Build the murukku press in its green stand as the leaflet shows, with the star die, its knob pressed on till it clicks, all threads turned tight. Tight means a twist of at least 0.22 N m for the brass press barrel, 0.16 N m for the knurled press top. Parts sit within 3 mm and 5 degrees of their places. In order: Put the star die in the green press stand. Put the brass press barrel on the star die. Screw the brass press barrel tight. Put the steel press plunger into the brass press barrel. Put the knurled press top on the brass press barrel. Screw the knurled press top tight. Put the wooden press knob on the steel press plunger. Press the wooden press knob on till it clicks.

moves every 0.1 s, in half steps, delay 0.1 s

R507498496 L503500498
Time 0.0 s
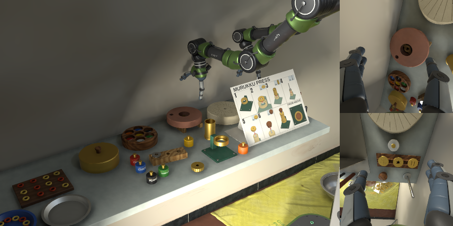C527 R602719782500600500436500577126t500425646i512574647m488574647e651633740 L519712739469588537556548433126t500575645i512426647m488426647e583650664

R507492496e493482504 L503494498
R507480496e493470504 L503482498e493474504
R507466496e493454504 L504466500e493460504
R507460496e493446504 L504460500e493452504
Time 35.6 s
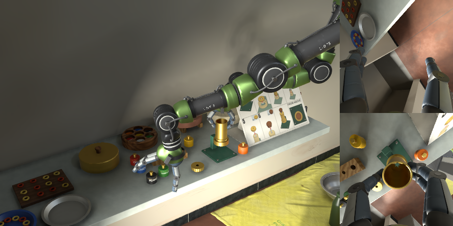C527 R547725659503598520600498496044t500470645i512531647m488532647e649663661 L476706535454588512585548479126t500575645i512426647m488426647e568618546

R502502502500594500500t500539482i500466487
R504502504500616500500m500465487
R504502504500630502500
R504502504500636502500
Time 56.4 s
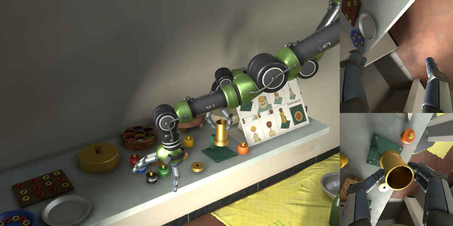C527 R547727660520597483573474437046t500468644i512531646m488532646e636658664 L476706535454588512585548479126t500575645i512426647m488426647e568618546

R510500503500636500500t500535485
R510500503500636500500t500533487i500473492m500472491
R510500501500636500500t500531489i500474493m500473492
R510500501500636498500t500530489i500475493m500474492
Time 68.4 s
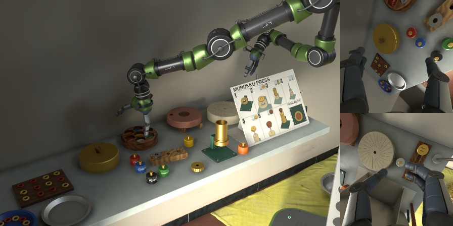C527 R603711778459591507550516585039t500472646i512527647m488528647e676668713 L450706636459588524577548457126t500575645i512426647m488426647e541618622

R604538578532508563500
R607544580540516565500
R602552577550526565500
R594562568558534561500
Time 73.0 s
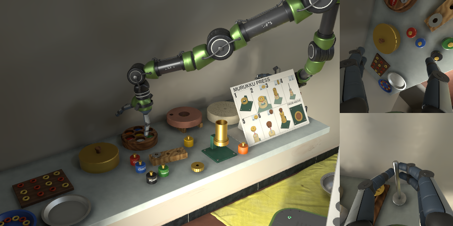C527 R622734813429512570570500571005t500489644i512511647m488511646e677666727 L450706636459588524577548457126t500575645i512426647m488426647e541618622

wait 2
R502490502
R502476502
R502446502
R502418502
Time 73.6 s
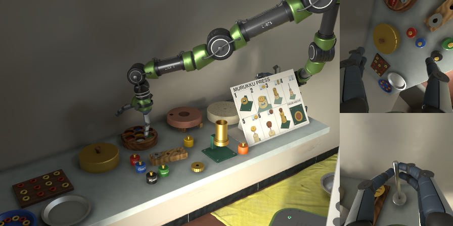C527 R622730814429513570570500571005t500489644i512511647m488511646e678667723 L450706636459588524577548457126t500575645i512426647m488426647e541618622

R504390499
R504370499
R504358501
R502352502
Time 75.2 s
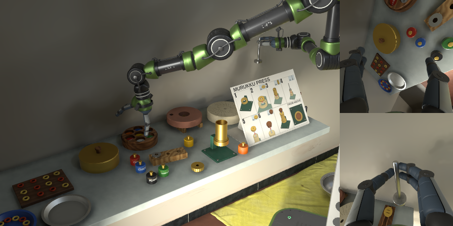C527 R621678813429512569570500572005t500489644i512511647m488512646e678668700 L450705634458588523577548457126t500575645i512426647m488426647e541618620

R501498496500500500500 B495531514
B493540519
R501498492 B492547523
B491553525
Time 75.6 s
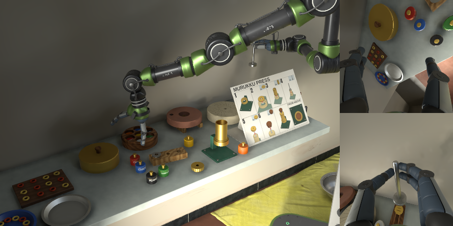C527 R607678794425512565566500575005t500489644i512511647m488511646e670668685 L445706606457588521579548461126t500575645i512426647m488426647e537618598

B490557527
B489560528
B489561529
B489560529
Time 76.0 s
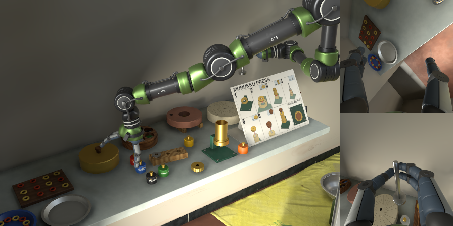C527 R587678764420512559560500580005t500489644i512511647m488512646e659668661 L442706564456588518582548468126t500575645i512426647m488426647e534618563

B490557527
B491552525
B492545521
B494537518
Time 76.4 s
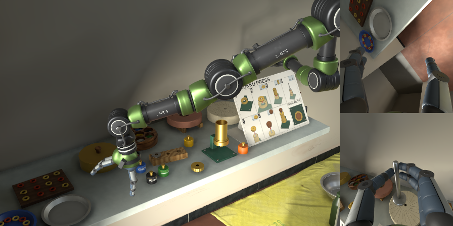C527 R571678736416513553553500585005t500489644i512511647m488511646e651668639 L440706526455588514584547474126t500575645i512426647m488426647e534618532

B495528514
B497518509
B498508504
hold
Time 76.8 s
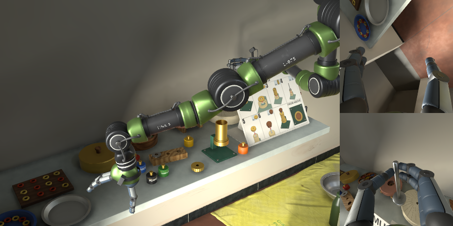C527 R566677724415512551551500586005t500489644i512511647m488511646e648668630 L442706510454588513585548477126t500575645i512426647m488426647e535619520

hold
L514492507
hold
hold
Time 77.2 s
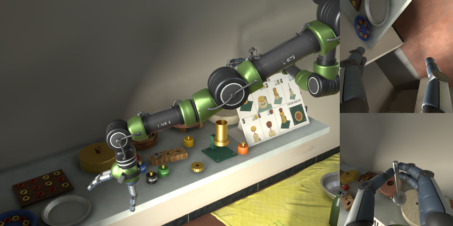C527 R566678726415513551551500586005t500489644i512511647m488511646e648668630 L442706512454588513585547476126t500575645i512426647m488426647e535619520

hold
hold
hold
Rt500517492i500482491
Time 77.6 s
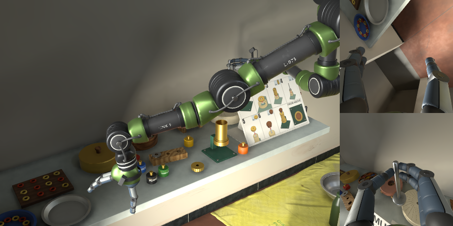C527 R566678725415512551551500586005t500489644i512511647m488511646e648668630 L442706511454588513585548477126t500575645i512426647m488426647e535620520

hold
hold
R500474496500492500500
R492452488500484500500
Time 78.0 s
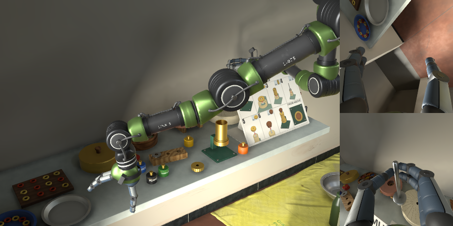C527 R566677725414513550550500587005t500488644i512511646m488511646e648668630 L442706511454588513585548476126t500575645i512426647m488426647e535620520

R467442467500472500500
R442452442500462498500
R423472417500458498500
R419492403500460500500
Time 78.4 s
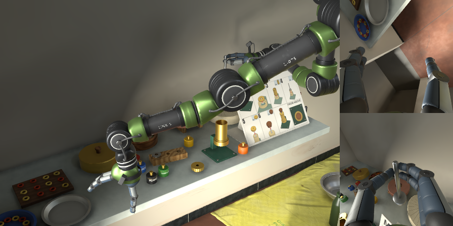C527 R557669716406514532532499595005t500488644i512511646m488511646e647668635 L442706511454588513585548477126t500575645i512426647m488426647e535620520

R430506387500462500500
R448512376500462500500
R469512367500464500500
R487512365500464500500
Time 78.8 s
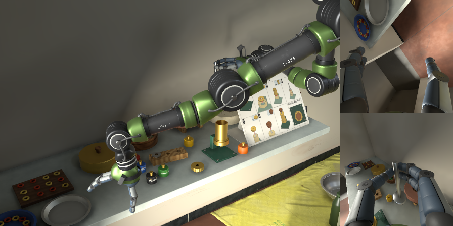C527 R546670694401514510510499600005t500488644i512511646m488511646e649668633 L442706511454588513585548477126t500575645i512426647m488426647e535620520

R503512364500466502500
R513518366500466502500
R517534377500466500500
R518552393500464500500
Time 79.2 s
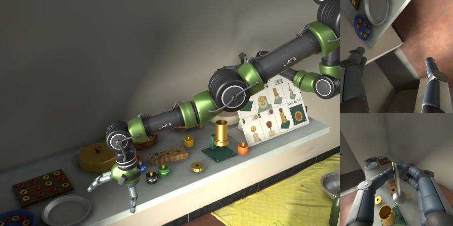C527 R546674669401514490489499599005t500488644i512511646m488511646e655667626 L442706511454588513585548477126t500575645i512426647m488426647e535620520

R513560428498470500500
R509558462498476500500
R504538488
R504518498500492500500
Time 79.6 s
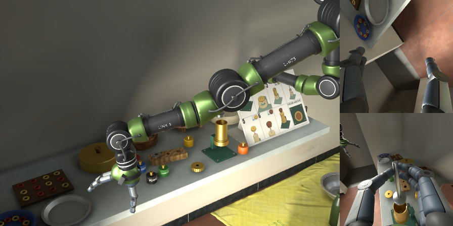C527 R547683659404514475474500597005t500488645i512511646m488511646e655667627 L442706511454588513585548477126t500575645i512426647m488426647e535620520

R504504500
hold
hold
hold
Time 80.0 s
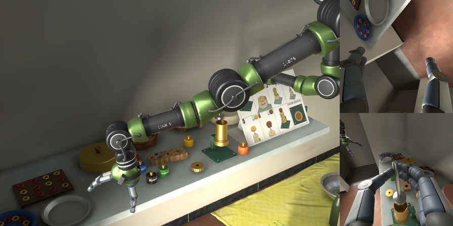C527 R548684659405514473473500596005t500488645i512511646m488511646e655667628 L442706511454588513585548477126t500575645i512426647m488426647e535620520

hold
hold
R504498504
hold
hold
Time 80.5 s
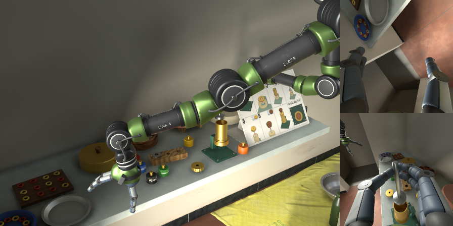C527 R548684659405514473473500596005t500488645i512511646m488511646e655667628 L442706511454588513585548477126t500575645i512426647m488426647e535620520

hold
R508510504
R512522506500500498500
R514530507
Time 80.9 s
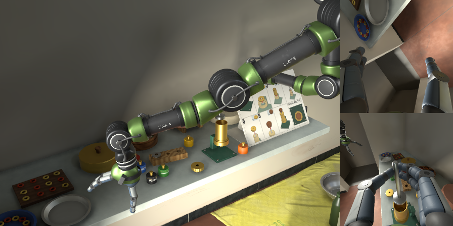C527 R548686659405514473473500596005t500488645i512511646m488511646e655667628 L442706511454588513585548477126t500575645i512426647m488426647e535620520

R512528504
R508524504
R506526502
R504538502
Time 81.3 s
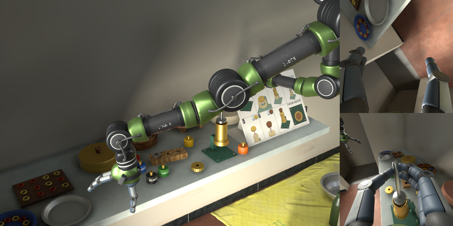C527 R549691660405515473473500596005t500488645i512511646m488511646e654667628 L442706511454588513585548477126t500575645i512426647m488426647e535620520

R502554502
R502572502
R504588500
R504592500
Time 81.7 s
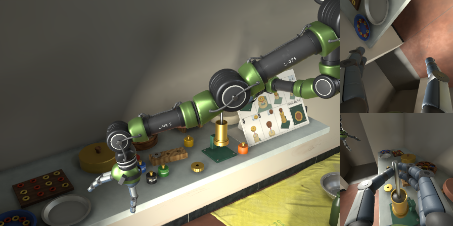C527 R549701660405514473473500596005t500488645i512511646m488511646e652667630 L442706511454588513585548477126t500575645i512426647m488426647e535620520

R502584500
R504568500
R504550500
R504530500
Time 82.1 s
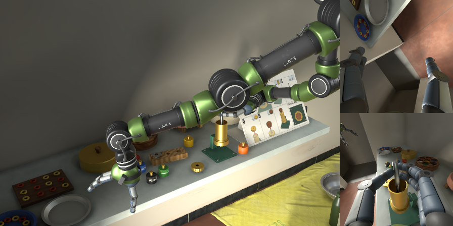C527 R549713660405514473473500596005t500488645i512511646m488511646e649668633 L442706511454588513585548477126t500575645i512426647m488426647e535620520

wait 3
Rt500513494i500487494m500488495
R504504502t500505498i500495498m500496498
Rt500499500i500501500m500501500
Rt500498500i500502500m500502500
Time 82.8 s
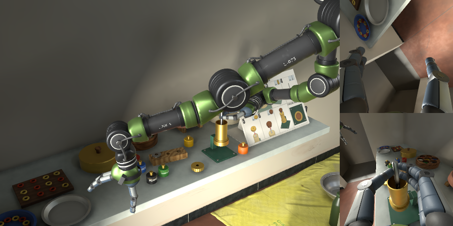C527 R549714660405514473473500596008t500487645i512512646m488512646e649668634 L442706511454588513585548477126t500575645i512426647m488426647e535620520

Rt500497500i500503500m500503500
Rt500496500i500504500m500504500
Rt500487500i500513500m500512500
R506500502t500480500i500520500m500520500
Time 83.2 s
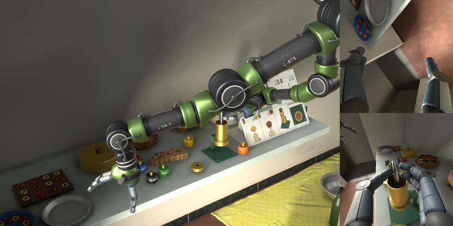C527 R549715660405515473473500596018t500482645i512517647m488517646e649668634 L442706511454588513585548477126t500575645i512426647m488426647e535620520

R528496507t500474500i500526500m500526500
R551488516502500500500t500472500i500528500m500528500
R567460520512496500500i500522500m500522500
R565432520528490503500t500488500
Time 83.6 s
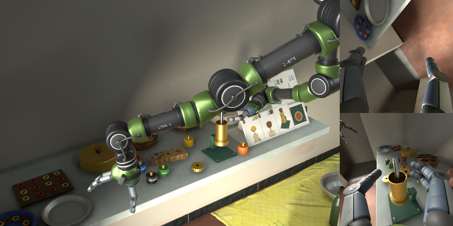C527 R556712662405515473472498596078t500451645i512547647m488546647e651668630 L442706511454588513585548477126t500575645i512426647m488426647e535620520

R536412511554480508500
R500408502576470515500
R468416489585458519500
R453428478585448523500
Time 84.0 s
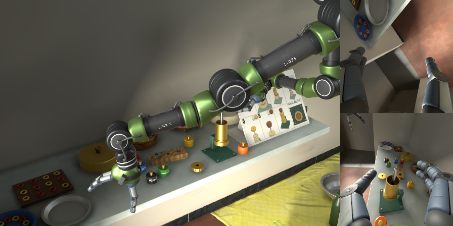C527 R558697662409522465459459582088t500447645i512552647m488552647e653667627 L442706511454588513585548477126t500575645i512426647m488426647e535620520

R445442472581442525500
R443452468579438527500
R445460466575436527500
R445466464573432527500
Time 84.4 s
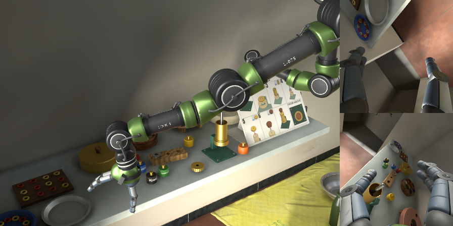C527 R548688656422530446447422533088t500447645i512552647m488552647e648668636 L442706511454588513585548476126t500575645i512426647m488426647e535620520

R449474462569428525500
R451482462567424524500
R457490460563422520500
R461498459559420518500
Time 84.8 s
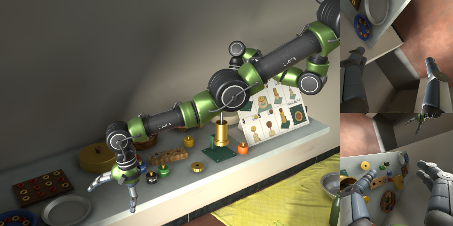C527 R540685649445547431458413475088t500447645i512552647m488552647e637667643 L442706511454588513585548477126t500575645i512426647m488426647e535620520

R459504459559418516500
R455508460559418518500
R449514462559418520500
R447522462557418520500
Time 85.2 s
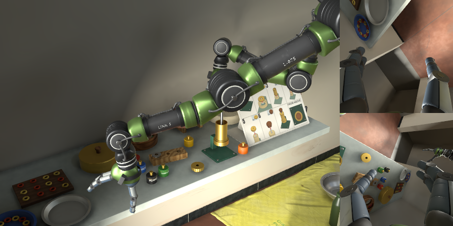C527 R532687641474568432491428431088t500447645i512552647m488552647e624665644 L442706511454588513585548477126t500575645i512426647m488426647e535620520

R449536462557416520500
R453552464557416520500
R457576466559416518500
R463600471559418518500
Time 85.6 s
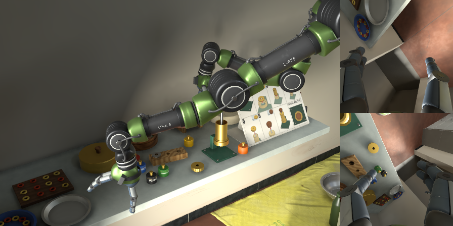C527 R523696635497588452539457418088t500447645i512552647m488552647e616663640 L442706511454588513585548477126t500575645i512426647m488426647e535620520

R473624475557424516500
R481638481551430516500
R490644488546440514500
R496638492540450511500
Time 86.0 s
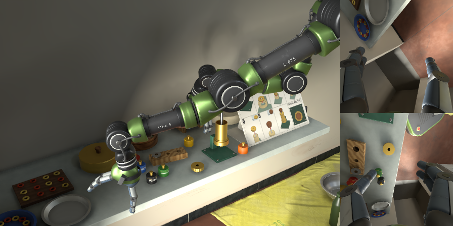C527 R518719632503599484575487435088t500447645i512552647m488552647e617663635 L442706511454588513585548477126t500575645i512426647m488426647e535620520

R502616496530462509500
R504588498520474509500
R504554500510486506500
hold
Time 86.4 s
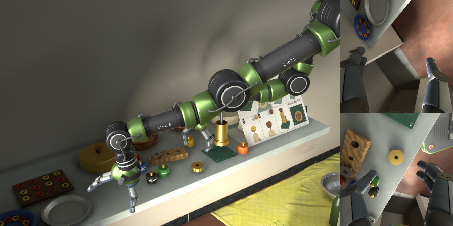C527 R518736631500600500587500450088t500447645i512552647m488552647e618664634 L442706511454588513585548477126t500575645i512426647m488426647e535620520

hold
R504500502500500500500
hold
hold
R504512500t500505500i500496500m500496500
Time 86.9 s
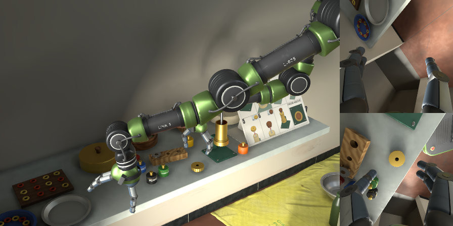C527 R518737631500600500587500451088t500447645i512552647m488552647e619664634 L442706511454588513585548477126t500575645i512426647m488426647e535620520

R502526500m500495500
R502548500t500505500i500496500m500495500
R502562500t500505500i500496500m500495500
R504574500t500505500i500495500m500495500
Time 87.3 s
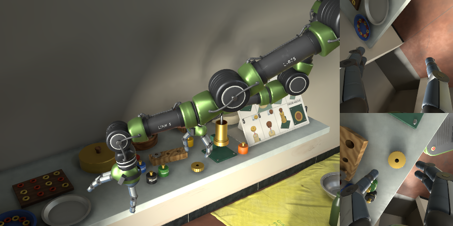C527 R517744631500600500587500451078t500452645i512548647m488547647e616663633 L442706511454588513585548477126t500575645i512426647m488426647e535620520

R504576500t500505500m500495500
R502568500t500505500i500495500m500495500
R504556500t500505500i500495500m500495500
R504538500t500505500i500495500m500495500
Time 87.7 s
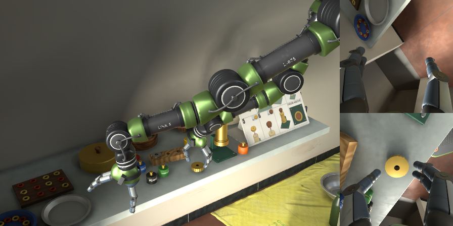C527 R517757631500600500587500451067t500458645i512543647m488542646e610660632 L442706511454588513585548477126t500575645i512426647m488426647e535620520

R504522502t500505500i500495500m500495500
R504510502t500505500i500495500m500495500
Rt500505500i500495500m500495500
Rt500505500i500495500m500495500
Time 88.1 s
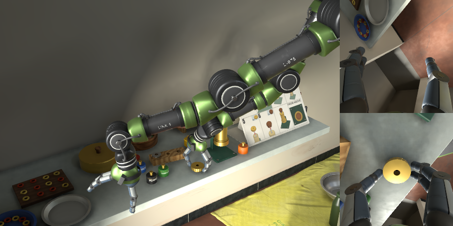C527 R518760631500600500587500451056t500464645i512537647m488536647e607659632 L442706511454588513585548477126t500575645i512426647m488426647e535620520

Rt500505500i500495500m500495500
Rt500499500i500495500m500499500
Rt500499500i500499500
Rt500508498i500494499m500494499
R502496500t500518496i500488498m500487498
Rt500524493i500483496m500482496
